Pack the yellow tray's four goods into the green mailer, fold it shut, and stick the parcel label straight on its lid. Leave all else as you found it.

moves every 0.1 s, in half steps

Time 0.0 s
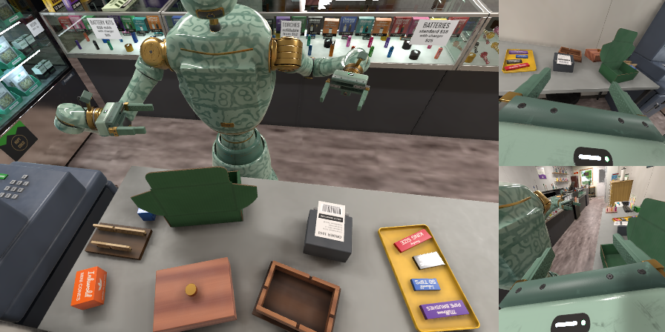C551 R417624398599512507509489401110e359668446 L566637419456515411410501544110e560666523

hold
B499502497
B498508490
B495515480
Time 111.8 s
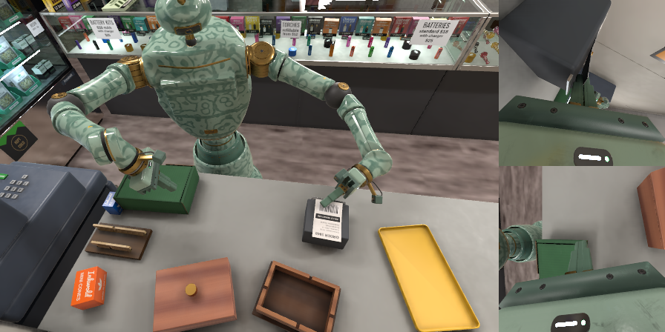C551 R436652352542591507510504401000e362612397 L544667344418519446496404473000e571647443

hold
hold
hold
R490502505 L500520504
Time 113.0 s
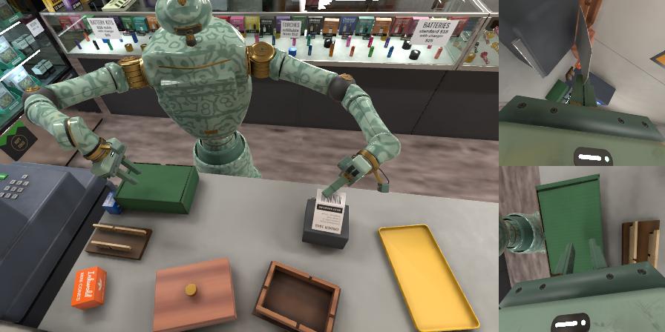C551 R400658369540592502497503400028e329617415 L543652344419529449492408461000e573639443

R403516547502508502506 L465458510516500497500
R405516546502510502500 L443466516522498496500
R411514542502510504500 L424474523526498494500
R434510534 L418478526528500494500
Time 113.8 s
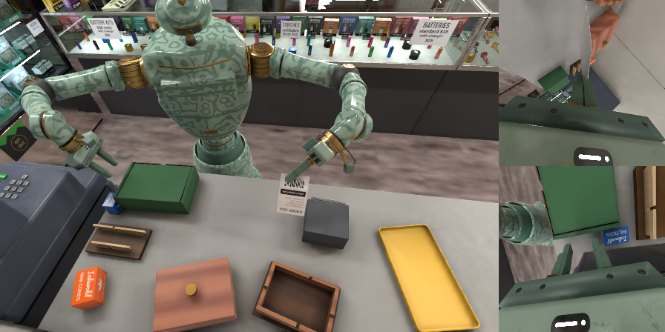C551 R377662380538592500489504401037e313622437 L518643351423548459488425435000e574630443

L496500502502502500500
R500500500
hold
hold
L500498502
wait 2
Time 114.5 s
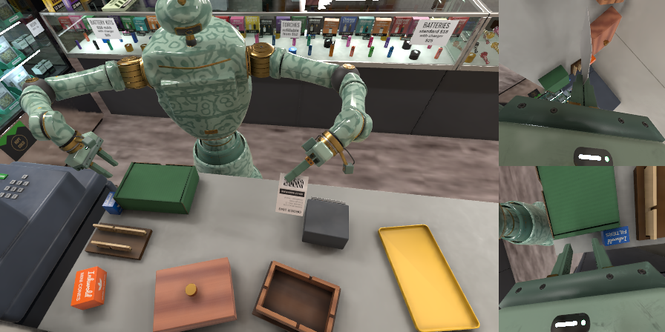C551 R377662380538593500489504401037e313622437 L518643351423549459488425435000e574630443

R500510502
R500522502
R500542502
R502558502
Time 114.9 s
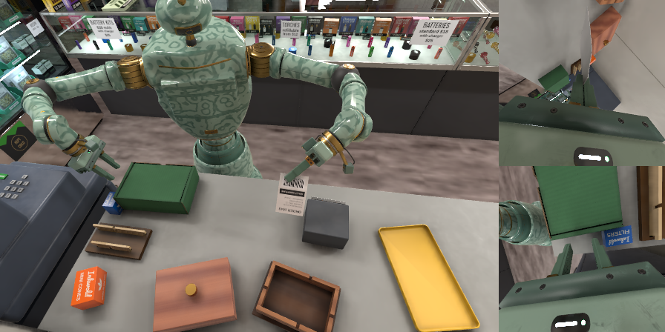C551 R377668380538593500489504401037e313623437 L518643351423549459488425435000e574630443

R506556500
R512544501
R520524499498500500500
R526508498
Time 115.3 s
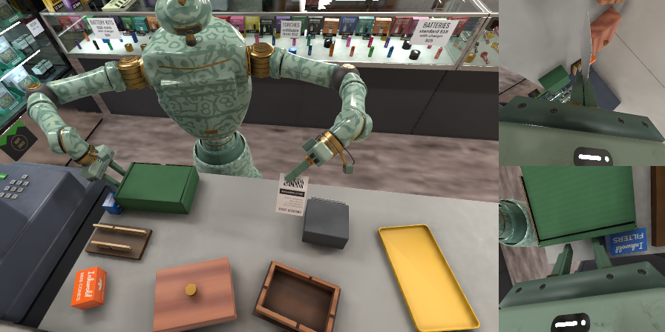C551 R380678380538593500489504401037e313626436 L518643351423549459488425435000e574630443

R542502495
R559500492
R567498493
R565498492e529494454
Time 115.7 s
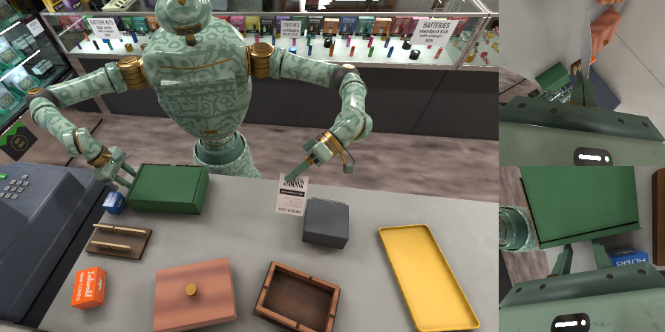C551 R391678378537593500489504401037e318626428 L518643351423549459488425435000e574630443

R565498492e533492454 Le502494502
R567498491e535494454
R567498493
R565500492
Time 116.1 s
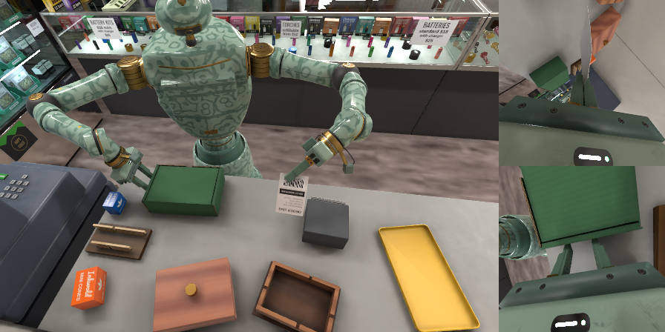C551 R406678376537593500489504401037e326625417 L518643351423549459487425435000e574629443

R563500490
R559498492
R546498495
R534498496
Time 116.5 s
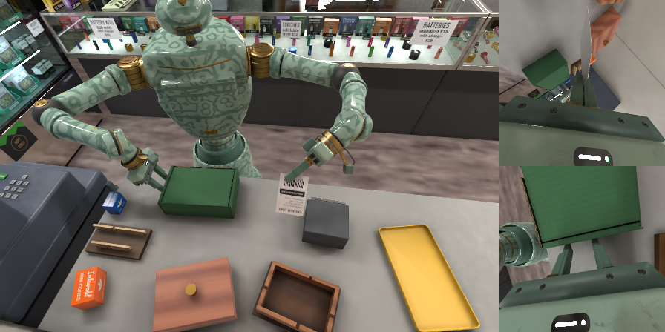C551 R418678374537593500489504401037e335625409 L518643351423549459488425435000e574629443

R520490497
R502480496
R468458492
R433444487500500500511
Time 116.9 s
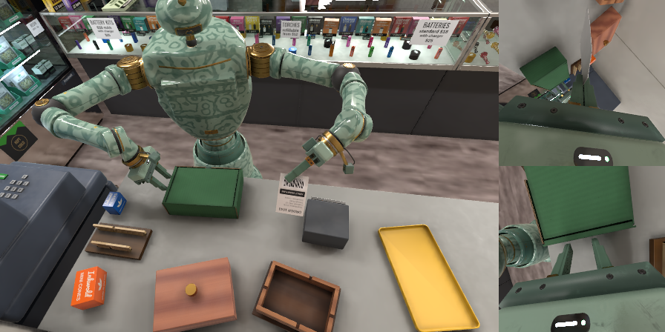C551 R418673373538593499489504401037e335623409 L518643351423548459488425435000e574629443

R411454484 L498498502
R403476479500502500526
R400492473
R396500471500502502514
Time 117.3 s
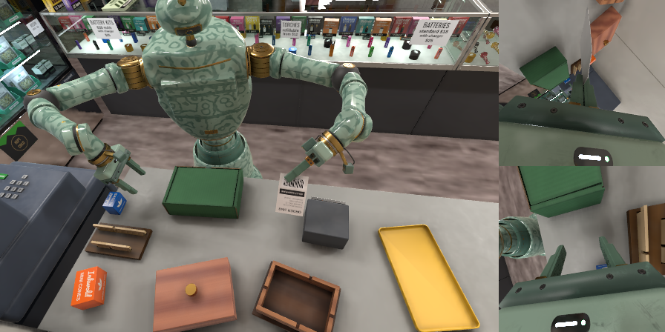C551 R397667368538592499488504401063e325621419 L518643351423548459488425435000e574629443

R398502471
R408502474500502500503
R431500481
R457500489500500502500
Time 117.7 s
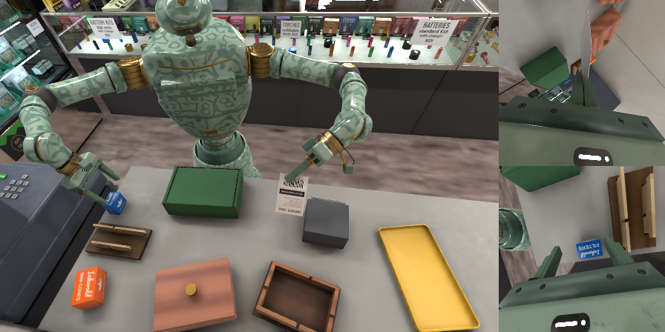C551 R379667363539592498487504401080e320622425 L518643351423548459488425435000e574629443

R480500495
R494500500
hold
hold
hold
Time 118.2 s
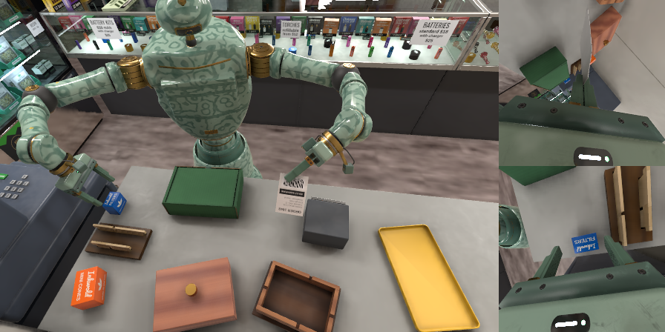C551 R375667362538593498487504401080e320622425 L518643351423549459488425435000e574629443

hold
hold
R502498500
hold
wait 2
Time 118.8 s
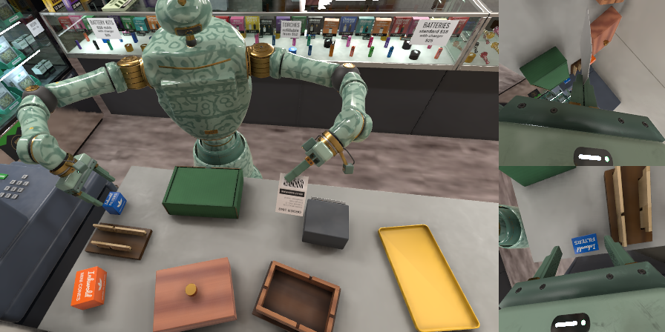C551 R375667362538593498487504401080e320622425 L518643351423549459488425435000e574629443

R500510502
R502522502500498500497
R504538502e500508498
R504548502500498500500e500510498
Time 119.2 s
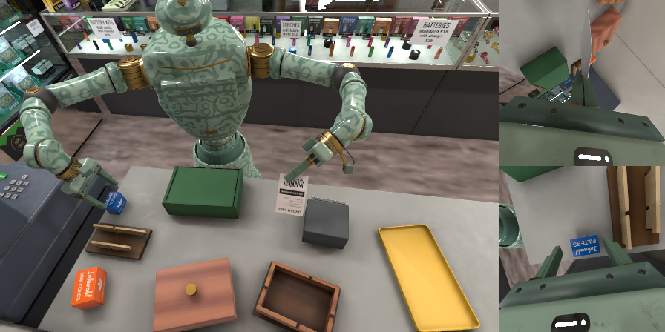C551 R376674362537593499488504401077e320623425 L518643351423549459488425435000e574629443

R502546500
R500538502
R500536502
R500534500
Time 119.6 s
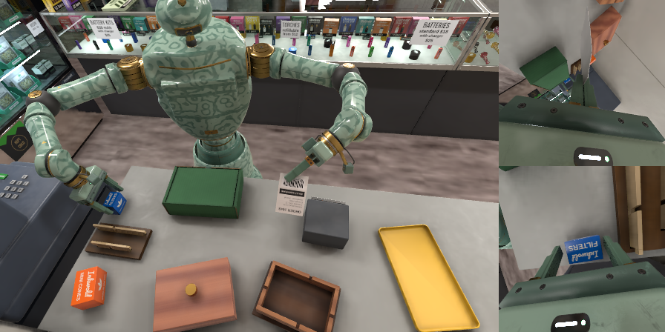C551 R376683362537593499488504401077e320626425 L518643351423549459488425435000e574629443

R500520500
hold
hold
R500498502500500500497
R500500502500500500496
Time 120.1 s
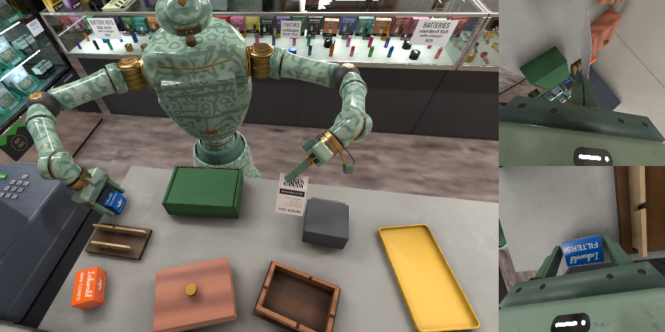C551 R376684362537593499488504401075e320627425 L518643351423549459488425435000e574629443

hold
R500498500500500500497
hold
R500498500500500500497
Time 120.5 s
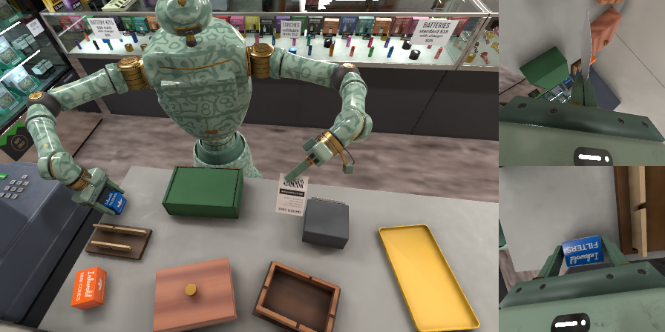C551 R376684362537593499488504401070e320627424 L518643351423549459488425435000e574629443

hold
R500500502500500500497
hold
R500498502500500500497
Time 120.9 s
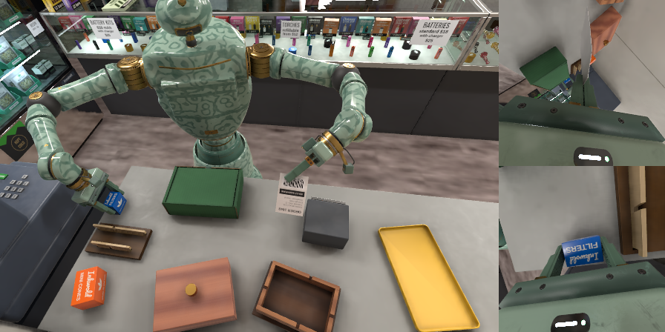C551 R376684362537593499488504401064e320627424 L518643351423549459488425435000e574629443

hold
R500498500500500500497
hold
R500500502500500500497
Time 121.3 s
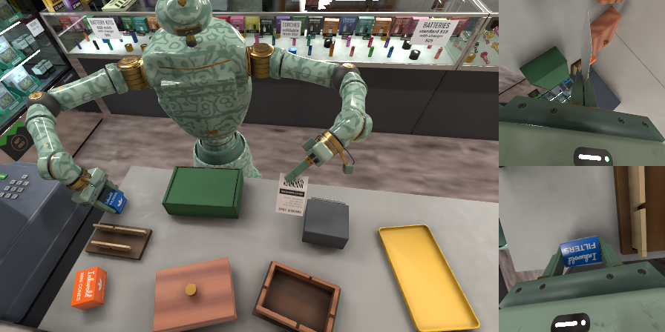C551 R376684362537593499488504401058e320627424 L518643351423549459488425435000e574629443

hold
hold
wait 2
R502490500
R506480498500498500500
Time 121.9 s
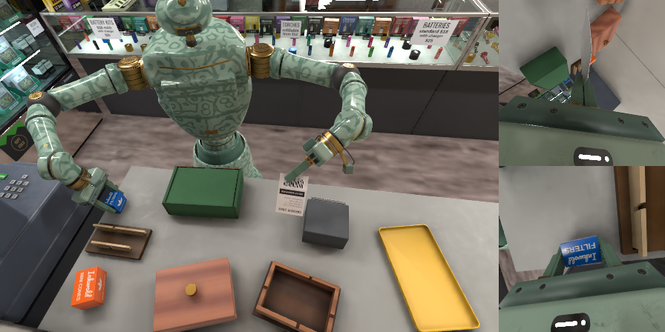C551 R376684362537593499488504401057e320627424 L518643351423549459488425435000e574629443

R520472497500496500500
R536472494500494500500
R557484490500490500500
R573494485500486500500
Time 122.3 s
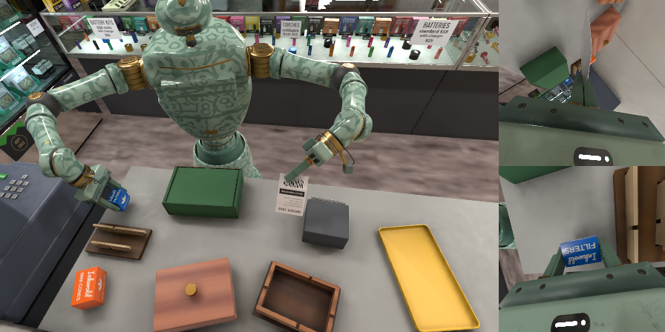C551 R384679360537593501493504400057e324625419 L518643351423549459488425435000e574629443

R581500484500486500500
R581502486498486500500
R573504487498488498500
R559508490500490498500
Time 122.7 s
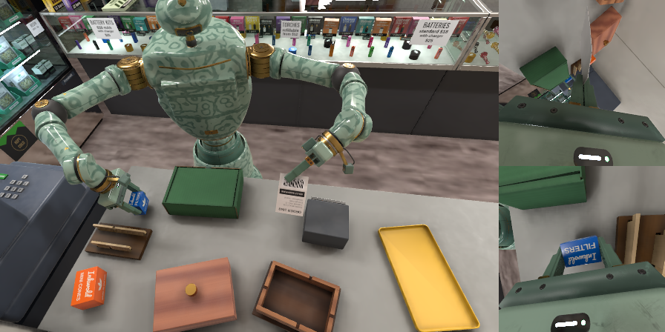C551 R402679357537593505504504400057e335625409 L518643351423549459488425435000e574629443

R534518494500494500500
R516524497
R506518500
R502510502500500500512
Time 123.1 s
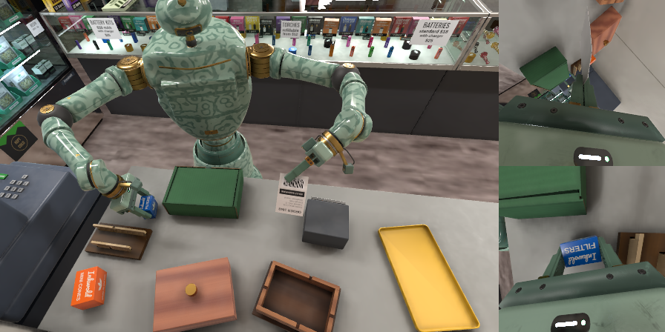C551 R407684356537593506507504400057e339627406 L518643351423549459488425435000e574629443

hold
hold
hold
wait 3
R500484500 L486498505
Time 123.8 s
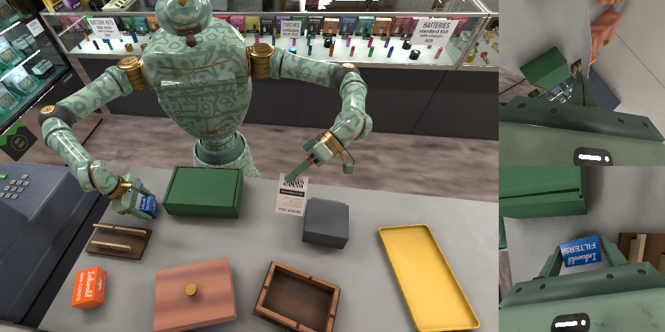C551 R407684356537593506507504400069e339628406 L518643351423549459488425435000e574629443

R500466500e500476502 L467498510500498500500
R504442502 L443496516500496500500
R512424505498502498484 L422496523500496500500
R535424510498506498500 L408496526500496500500
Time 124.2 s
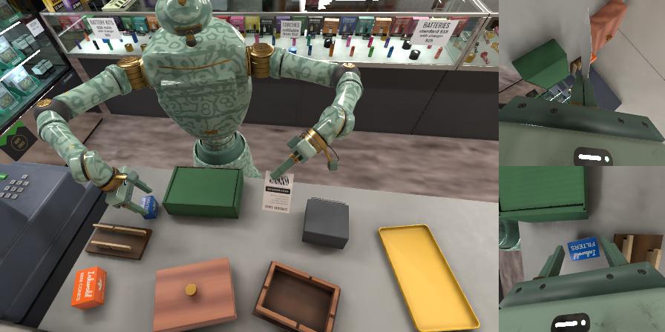C551 R408673356538592506506504400057e339621406 L506643353424549458489425434000e574629443

R557434514500510498466 L402496525500496500500
R571442515500512496500 L400496527
R573446517500512494477 L400496527502496500500
R569450517500512494500 L398496529
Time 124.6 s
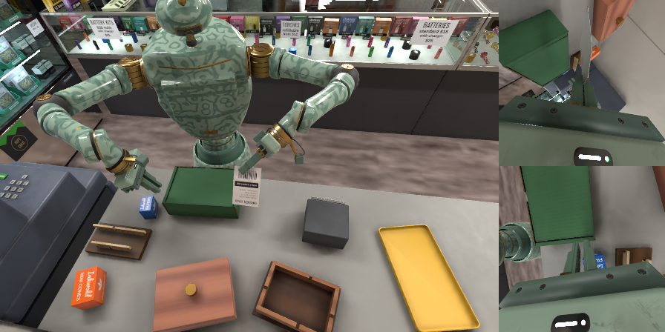C551 R422659359540592502498504400000e345616403 L484642358425549455491426434000e571627438

R563454516500512496500 L400496529500496500500
R545466511500508498500 L402496527500496500500
R528480508498504498500 L404496527502496502500
R512490505 L406502528502496500500
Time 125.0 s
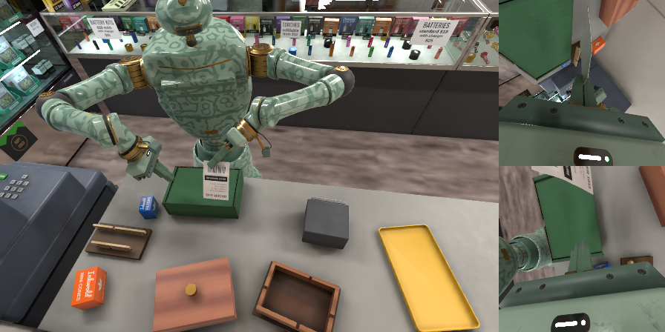C551 R433652362542591500491504400000e350613401 L462641364426549453493425434000e563622428

L418510524500496500500e455486457
R500498500 L451520519
L477528514
L493520508
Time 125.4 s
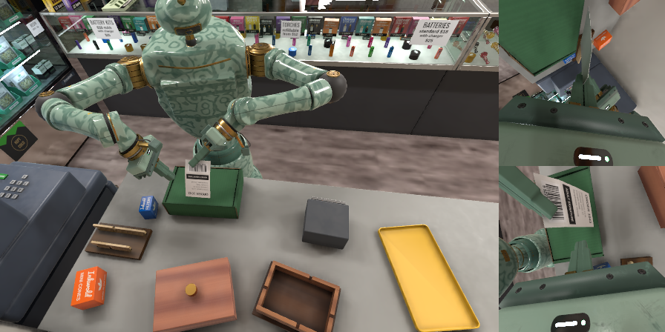C551 R433652362542591499491503400000e351612401 L450646367427548451494425434000e556622421

hold
hold
hold
hold
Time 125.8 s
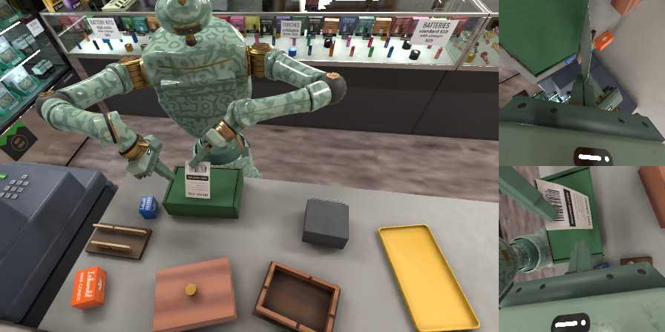C551 R433652362542591499491503400000e351612401 L449646368427548451495425434000e556623421

hold
hold
R506502500 L500508502
R514508499 L502516504500498500500
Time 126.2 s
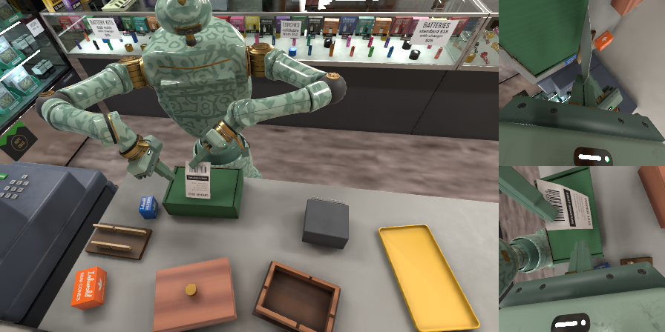C551 R434652362542591499491503400000e351612401 L449647367427548451494425434000e556623421

R526516498 L503526508
R536520496 L503532514500498500500
R540524495 L502534522
R543526493 L500534528
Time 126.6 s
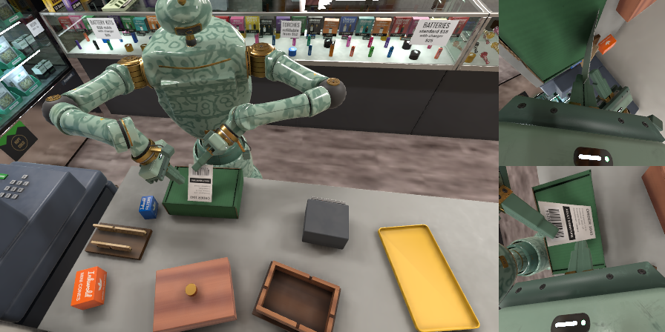C551 R441656360542591499491504400000e357614398 L450654370428548450496425434000e557629422

R545526493 L500536528
R543524493 L502538522e507540509
R540524495 L501536518e503548508
R536526496 L499532516e501546508
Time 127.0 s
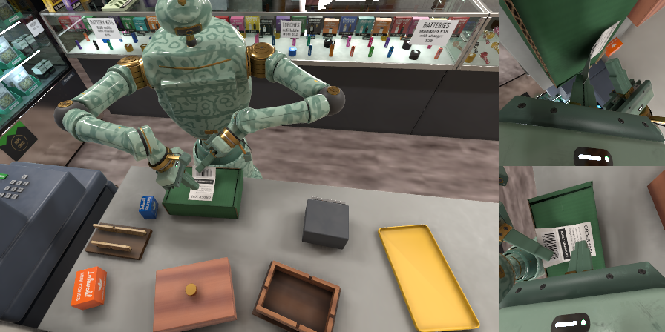C551 R450662359542591500491504400000e365618395 L450663375428548450496425434000e559637423

R524526498 L499518510e500528506
R510526501
R502526500
R500526500
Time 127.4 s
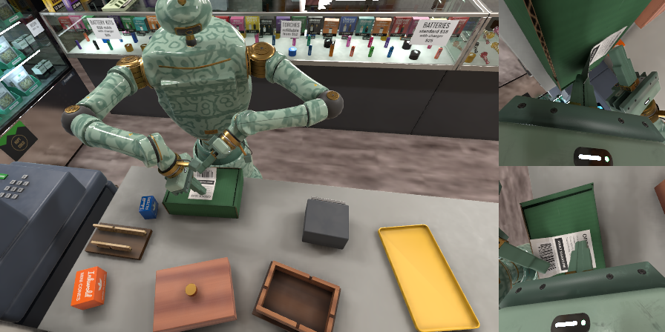C551 R454669358542591499491504400000e368621394 L450665376428548450496425434000e559641424

R500516502
hold
R500508502502500500500
hold
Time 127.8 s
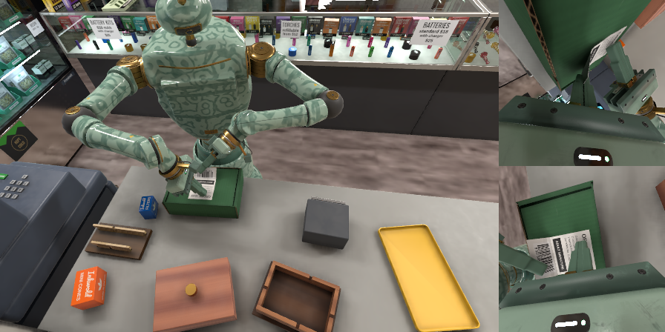C551 R454670358543590499491503400000e368622394 L450665376428549450495425434000e559641424

hold
L500500500502500500513
hold
L500498502500500500500
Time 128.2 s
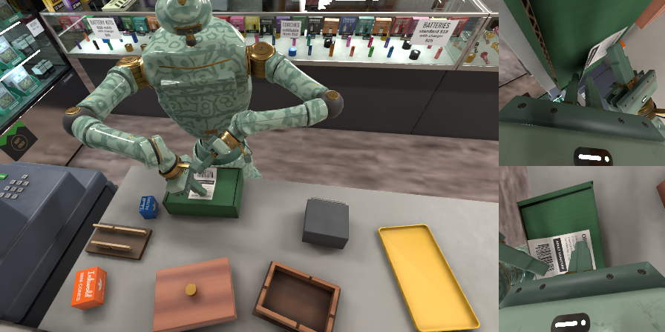C551 R454670358543590499491504400000e368622394 L450665376428549450495426433013e558641424

hold
hold
L504500504
L509498511
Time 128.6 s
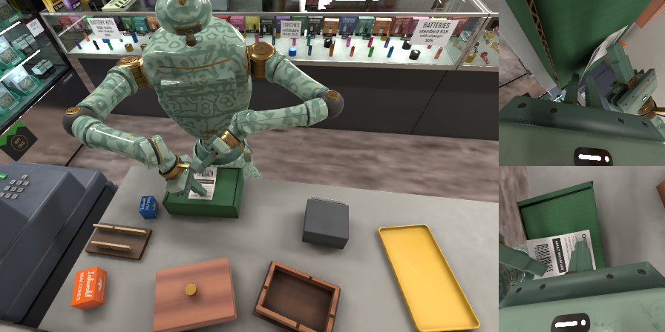C551 R454670358543590499491504400000e368622394 L450665376428549450495425434013e559641425

R500500502 L519494519
R500492504 L526492526
R501480514 L532492526498502496500
R502476528 L541490521497506492506
